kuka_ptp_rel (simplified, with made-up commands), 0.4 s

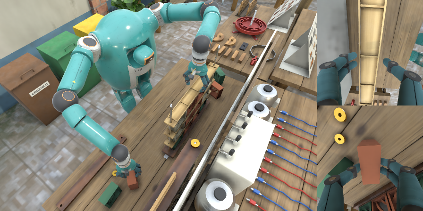R joints 80 67 -103 73 -77 51 137, 519 -428 97, 9 -1 -100, 47 88 3, 38, tips 0 -28 145, 12 28 146, -12 28 146. L joints 109 42 -81 84 -74 89 -103, 487 54 374, 3 0 -100, -97 -23 -3, 60, tips 0 39 145, 12 -38 147, -12 -38 147. Torso joints 486. Base. Camera 839 -498 1049, -46 40 -80, 68 73 -3

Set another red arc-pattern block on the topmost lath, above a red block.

R: PTP_REL {A1 2.58, A2 2.60, A3 0.10, A4 4.70, A5 -1.36, A6 1.68, A7 -0.68}
R: GRIP(23.2)
L: PTP_REL {A1 2.14, A2 10.80, A3 0.15, A4 12.99, A5 3.93, A6 2.44, A7 20.91}
L: GRIP(61.1)
